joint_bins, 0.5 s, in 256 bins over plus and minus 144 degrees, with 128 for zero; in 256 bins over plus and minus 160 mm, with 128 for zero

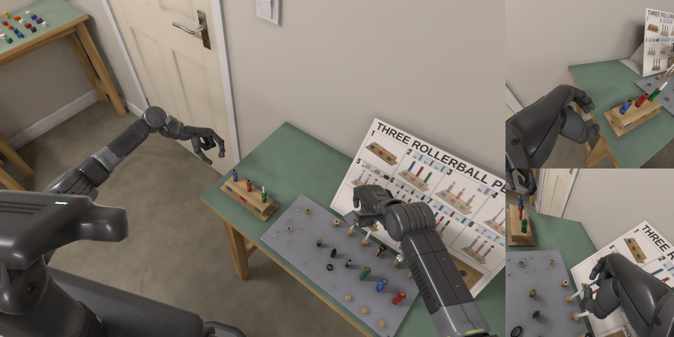R joints 58 80 -55 108 83 -48 9, 489 -362 117, 7 12 -99, 94 32 10, 8, tips 17 31 107, 18 63 108, 6 44 74, -10 41 66, -21 39 59. L joints 67 24 -54 51 104 -65 -11, 614 89 59, -37 -56 -74, -84 54 1, 30, tips 15 -25 124, 23 -69 125, 6 -69 125, -10 -40 66, -21 -39 60. Torso joints 244. Base. Camera 17 -259 868, 57 21 -79, 29 -96 -5

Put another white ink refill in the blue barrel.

124 127 126 127 123 134 126 19 128 128 128 128 128 128 128 128 128 128 128 128 128 128 128 128 128 128 128 128 128 128 80 128 128 128 128 128 128 128 128 128 128 128 128 128 128 128 128 128 128 128
